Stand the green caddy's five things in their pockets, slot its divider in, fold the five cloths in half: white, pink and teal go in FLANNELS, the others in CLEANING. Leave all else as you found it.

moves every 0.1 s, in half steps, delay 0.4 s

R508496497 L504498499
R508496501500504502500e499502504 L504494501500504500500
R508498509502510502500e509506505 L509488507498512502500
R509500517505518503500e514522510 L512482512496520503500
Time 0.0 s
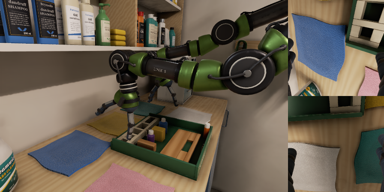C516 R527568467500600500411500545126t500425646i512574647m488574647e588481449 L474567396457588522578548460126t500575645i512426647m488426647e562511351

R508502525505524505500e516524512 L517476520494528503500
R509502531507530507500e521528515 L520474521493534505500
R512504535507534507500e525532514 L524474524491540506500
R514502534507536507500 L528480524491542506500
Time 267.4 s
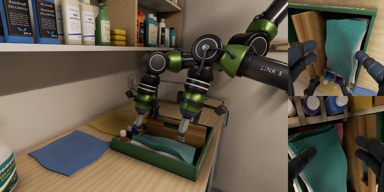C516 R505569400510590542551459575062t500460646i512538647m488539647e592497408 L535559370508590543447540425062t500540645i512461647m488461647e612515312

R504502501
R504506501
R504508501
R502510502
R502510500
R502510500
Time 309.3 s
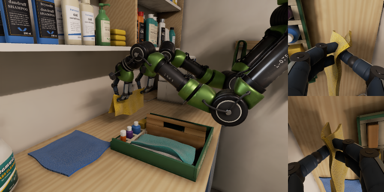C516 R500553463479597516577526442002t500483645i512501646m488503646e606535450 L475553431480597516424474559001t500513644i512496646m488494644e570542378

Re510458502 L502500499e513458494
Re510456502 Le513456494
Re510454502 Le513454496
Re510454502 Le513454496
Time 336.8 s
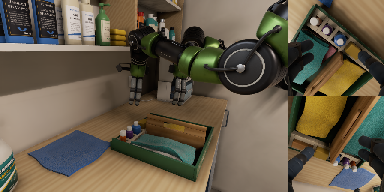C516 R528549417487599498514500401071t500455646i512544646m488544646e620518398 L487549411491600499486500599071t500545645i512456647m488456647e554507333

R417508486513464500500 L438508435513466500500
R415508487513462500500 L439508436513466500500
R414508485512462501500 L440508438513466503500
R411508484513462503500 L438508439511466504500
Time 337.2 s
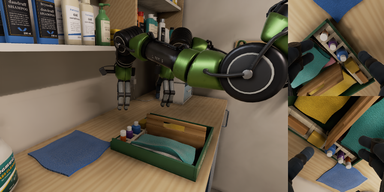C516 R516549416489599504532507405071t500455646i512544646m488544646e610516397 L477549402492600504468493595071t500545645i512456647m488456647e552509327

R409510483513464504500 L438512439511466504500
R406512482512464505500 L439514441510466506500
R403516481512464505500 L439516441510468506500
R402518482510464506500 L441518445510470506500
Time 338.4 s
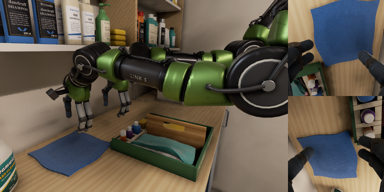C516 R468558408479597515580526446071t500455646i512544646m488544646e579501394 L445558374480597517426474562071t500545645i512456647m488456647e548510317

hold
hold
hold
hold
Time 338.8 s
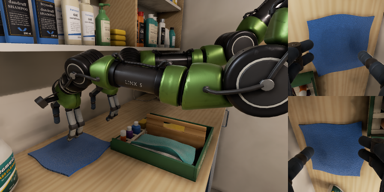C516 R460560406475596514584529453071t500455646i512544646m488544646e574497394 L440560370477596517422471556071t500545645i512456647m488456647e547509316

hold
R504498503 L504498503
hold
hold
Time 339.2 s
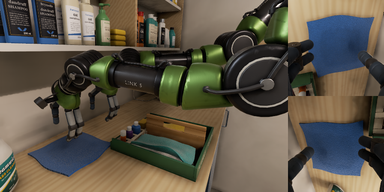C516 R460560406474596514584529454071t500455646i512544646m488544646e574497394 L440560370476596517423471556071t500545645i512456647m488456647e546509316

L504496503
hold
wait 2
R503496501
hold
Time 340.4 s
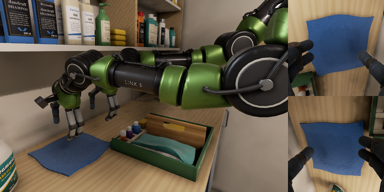C516 R460560406474596514584529454071t500455646i512544646m488544646e575499395 L440560371476596517423471556071t500545645i512456647m488456647e547511316

Re500538500 Le495534503
Re498540501 Le493538504
Re496542500 Le493542504
Re496546500 Le491544504
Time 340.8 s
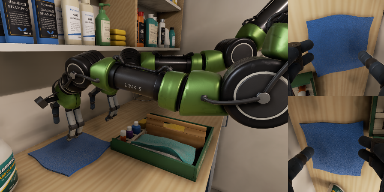C516 R460560406474596514584529454071t500455646i512544646m488544646e575504395 L440560371476596517423471556071t500545645i512456647m488456647e546515316

Re494548501 L502496499e490546503
Re494548501 Le488546504
Re491546500 Le487546504
Re491546500 Le487546506
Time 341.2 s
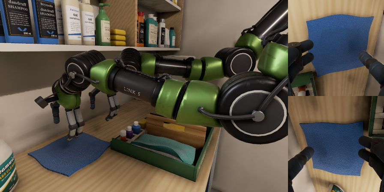C516 R460560406474596514584529454071t500455646i512544646m488544646e576512395 L440560371476596517423471556071t500545645i512456647m488456647e546522317

Re489546501 Le486546507
Re489546501 Le486546507
R503498501e488544499 Le484544508
Re487542500 Le484544508
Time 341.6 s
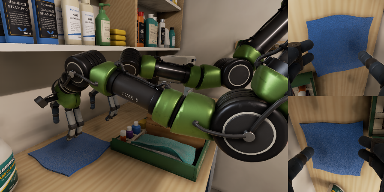C516 R460560406474596514584529454071t500455646i512544646m488544646e575520395 L440560371476596517423471556071t500545645i512456647m488456647e544530317

Re487542500 Le484542508
Re487542500 Le482542509
Re485540501 Le481542507
Re484540499 L503498501e479540508
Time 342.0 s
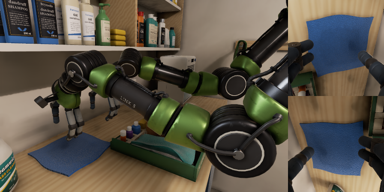C516 R460560406474596514584529454071t500455646i512544646m488544646e574528395 L440560371476596517423471556071t500545645i512456647m488456647e542538318

R503498501e484540499 Le479540508
Re484540499 Le479540508
Re482538500 Le478540509
R503498501e482536500 Le479536508
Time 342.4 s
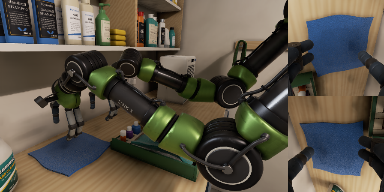C516 R460560406474596514584529454071t500455646i512544646m488544646e572536394 L440560371476596517423471556071t500545645i512456647m488456647e540546319

Re485530501 Le481530507
Re487524500 L503498501e484524508
R503500501e488518499 Le487520506
Re491514500 Le489516505
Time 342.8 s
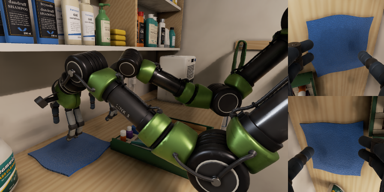C516 R460560406474596514584529454071t500455646i512544646m488544646e570543394 L440560371476596517423471556071t500545645i512456647m488456647e537553321

hold
Re494508501 Le493508504
L503500501
hold
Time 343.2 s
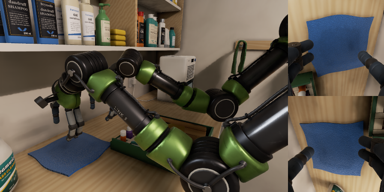C516 R460560406474596514584529454071t500455646i512544646m488544646e568547394 L440560371476596517423471556071t500545645i512456647m488456647e535557322

hold
hold
R497506504 L497506504
R487514506501500497500 L489514505499500498500
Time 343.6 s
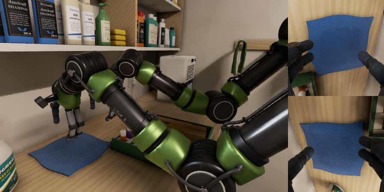C516 R460560406474596514584529454071t500455646i512544646m488544646e568548394 L440560371476596517423471556071t500545645i512456647m488456647e534558322

R478524509500500496500 L480524510498500496500
R470530513497500495500 L473528513497500495500
R467536514496500493500 L467534514495498494500
R465538515493500490500 L465536515493498490500
R464538513491498487500 L467540514491498487500
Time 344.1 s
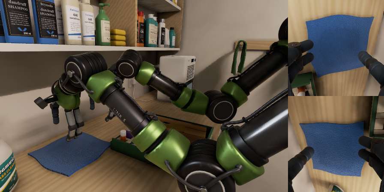C516 R458561407475596514584529454071t500455646i512544646m488544646e566547395 L439561371477596517422471556071t500545645i512456647m488456647e533557322

R466538513489498483500 L467538514490498485500
R470538511490500480500 L471538514487498482500
R473534509490500480500 L473534513487498482500
R478528509488500481500 L479528511487498482500
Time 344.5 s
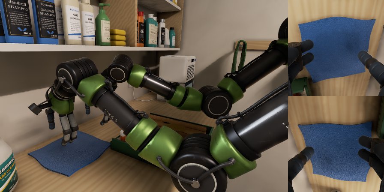C516 R452568409480597512585523453071t500455646i512544646m488544646e561541396 L433567373481597513421477556071t500545645i512456647m488456647e528553325

R484522508490500485500 L484522508488498486500
R490514507491500487500 L489514505491498487500
R496510504495500489500 L496510504493498490500
hold
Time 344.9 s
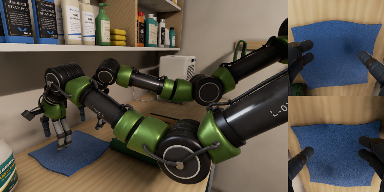C516 R447574411491599506587510452071t500455646i512544646m488544646e553528399 L428574375492599506418490557071t500545645i512456647m488456647e521545328

hold
hold
hold
hold
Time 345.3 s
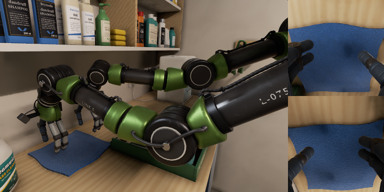C516 R444577412500600501588501452071t500455646i512544646m488544646e547515400 L425577376500600500417499556071t500545645i512456647m488456647e517540331

hold
R509498500
hold
hold
hold
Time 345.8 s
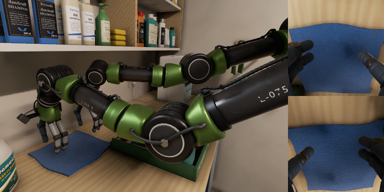C516 R444577412500600501588500452071t500455646i512544646m488544646e547515400 L426577376500600500417500556071t500545645i512456647m488456647e517540331

hold
R507498501
R507508501e499508503 L503508501e495506503
R507524501e499524503 L503524501e495522503
R507542501e496538502 L503542501e495538503
R504550500e496542502 L502552499e496546502
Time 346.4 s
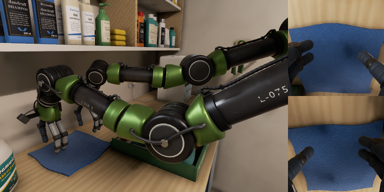C516 R445578412500600501588500452071t500455646i512544646m488544646e547516400 L426577376500600500417500556071t500545645i512456647m488456647e517540331

R504548500e496544502 L502550499e496548502
R504536500e496534502 L502536499e496536502
L504518500
hold
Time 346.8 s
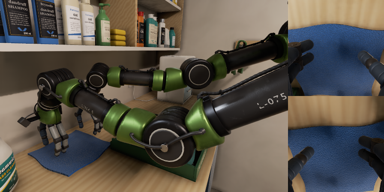C516 R445582412500600501588500452071t500455646i512544646m488544646e547522400 L425582376500600500417500556071t500545645i512456647m488456647e517546331

hold
hold
L503498501
hold
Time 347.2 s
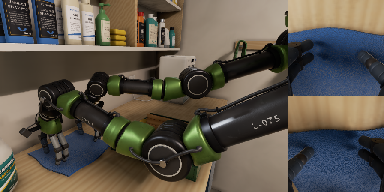C516 R445588411500600501588500452071t500455646i512544646m488544646e547528400 L425588376500600500417500556071t500545645i512456647m488456647e517551331

hold
R507500501498500501500 L503500501
hold
R507502501 L503502501
R505502502 L503504501
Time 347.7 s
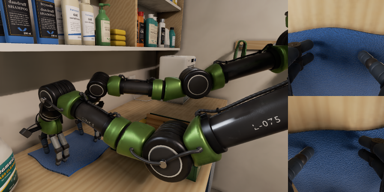C516 R445588412500600501588500452071t500455646i512544646m488544646e547528400 L425588376500600500417500556071t500545645i512456647m488456647e517551331

R504504500 L503504501
R504504500 L503504501
R504504500 L503502501
L503502501
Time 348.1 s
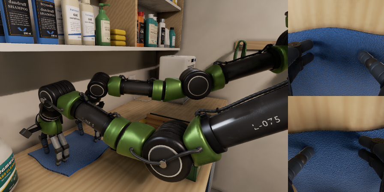C516 R445589412500600500588500452071t500455646i512544646m488544646e548528400 L425589376500600500417500556071t500545645i512456647m488456647e517551331

R505502502 L503504501
R505502502
R505504502 L502504499
R507504501
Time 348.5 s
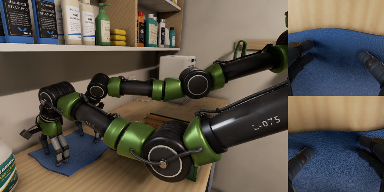C516 R445590411500600500588500452071t500455646i512544646m488544646e547527400 L425590376500600500417500556071t500545645i512456647m488456647e517551331

L502504499
R505498502 L503498501
hold
hold
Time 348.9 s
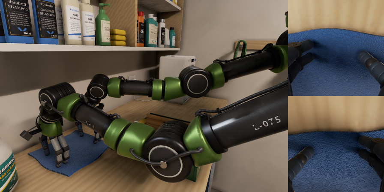C516 R445591412500600500588500452071t500455646i512544646m488544646e547527400 L425591376500600500417500556071t500545645i512456647m488456647e517551331

Li500499500
Rt500499500
hold
Rt500504500i500496501m500496501 Lt500496500i500504500m500504500
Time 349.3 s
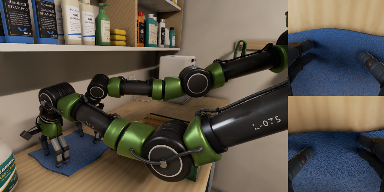C516 R445590412500600500588500452071t500455646i512544646m488544646e547526400 L425590376500600500417500556071t500545645i512456647m488456647e517551331

R506500499t500505500i500495500m500495500 L502500499t500495500i500505500m500505500
R506502499 L502502499t500495500
Rt500505500i500495500m500495500 L503504501500500500500t500495500i500505500m500505500
R507504501t500505500i500495500m500495500 L503504501t500495500i500505500m500505500
Rt500505500i500495500m500495500 Lt500495500i500505500m500505500
Rt500505500i500495500m500495500 Lt500495500i500505500m500505500
R505504502t500505500i500495500m500495500 Lt500495500i500505500m500505500
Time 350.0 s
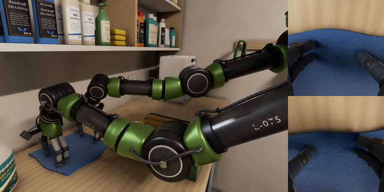C516 R445591412500600500588500452064t500459646i512540646m488541646e547526400 L425591376500600500417500556064t500541645i512460647m488459647e517551331

Rt500505500i500495500m500495500 L503506501t500495500i500505500m500505500
Rt500505500i500495500m500495500 Lt500495500i500505500m500505500
Rt500505500i500495500m500495500 Lt500495500i500505500m500505500
R504506500t500505500i500495500m500495500 Lt500495500i500505500m500505500
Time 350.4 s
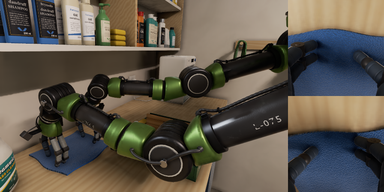C516 R445591412500600500588500452056t500463646i512536647m488537647e547527400 L425591376500600500417500556055t500536645i512463647m488463647e517551331

Rt500505500i500495500m500495500 Lt500495500i500505500m500505500
R505504502499502498500t500505500i500495500m500495500 Lt500495500i500505500m500505500
Rt500506500i500495500m500495500 Lt500495500i500505500m500505500
R507506501t500506500i500495500m500495500 Lt500495500i500505500m500505500
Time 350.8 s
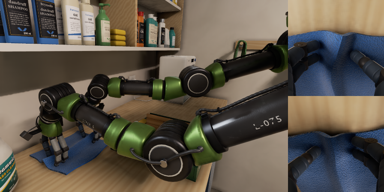C516 R445591412500600500588500452047t500468646i512532647m488533647e547526400 L425591376500600500417500556047t500531645i512467647m488467647e517551331

R507506501500500500500t500506500i500495500m500495500 L502506499t500495500i500505500m500505500
Rt500506500i500495500m500495500 Lt500495500i500505500m500505500
Rt500506500i500495500m500495500 Lt500495500i500505500m500505500
Rt500506500i500495500m500495500 Lt500495500i500505500m500505500
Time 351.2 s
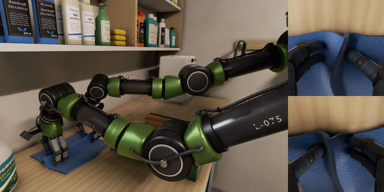C516 R444591412500600500588500452036t500474646i512526647m488528647e546525400 L425591376500600500417500556036t500525646i512472647m488471647e517551331

Rt500506500i500495500m500495500 Lt500495500i500505500m500505500
Rt500506500i500495500m500495500 Lt500495500i500505500m500505500
Rt500506500i500495500m500495500 Lt500495500i500505500m500505500
Rt500506500i500495500m500495500 Lt500495500i500505500m500505500
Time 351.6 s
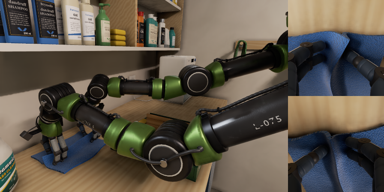C516 R444591412499600500588500452027t500479646i512522647m488524646e546526400 L425591376500600500417500556028t500521646i512476646m488475647e517551331

Rt500506500i500494500m500495500 Lt500494500i500505500m500505500
Rt500501499i500494500m500495500 Lt500494500i500505500m500505500
Ri500494500m500494500 Lt500494500i500505500m500505500
R509506500i500493499m500494500 L504508498t500499499i500505500m500506500
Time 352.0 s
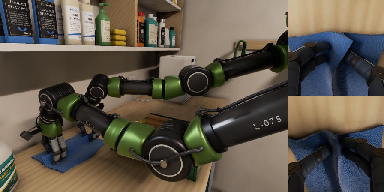C516 R444590412499600500588500452016t500484646i512517647m488519647e546526400 L425591376500600500417500556017t500516646i512481646m488480647e517551331

Ri500493499m500494500 Li500506500m500506500
Ri500493499m500493499 Li500506500m500507500
Ri500493499m500493499 L503508501i500507499m500507499
Ri500493499m500493499 Li500507499m500508499
